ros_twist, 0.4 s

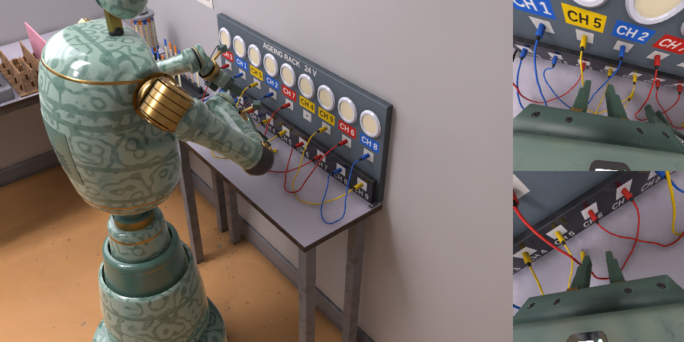R 464 -53 86, 60 -24 -76, -37 -93 0, 27. L 481 136 188, 64 -1 -77, -1 -100 0, 28. Base. Camera -422 -1339 1149, 44 67 -60, 81 -58 -5

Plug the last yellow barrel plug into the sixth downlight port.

right_twist: {linear: {x: 0.069, y: 0.074, z: -0.078}, angular: {x: 0.00, y: 0.00, z: -0.08}}
right_gripper: {position: 0.027}
left_twist: {linear: {x: 0.009, y: 0.160, z: 0.028}, angular: {x: 0.00, y: -0.02, z: 0.00}}
left_gripper: {position: 0.028}
cmd_vel: {linear: {x: 0.000, y: 0.000}, angular: {z: 0.000}}
